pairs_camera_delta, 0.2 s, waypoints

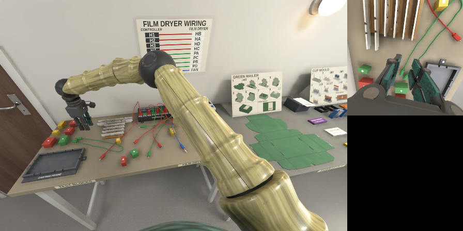R -499 56 749, -4 79 61, 5 61 -79, 29. Base. Head -17 38. Camera 610, 0 -79 -61

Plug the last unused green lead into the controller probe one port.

position x=-21 y=+27 z=+15 rotation rx=+0.5 ry=+4.0 rz=+3.4 | base forward=+0 left=+0 turn_left=+0.0
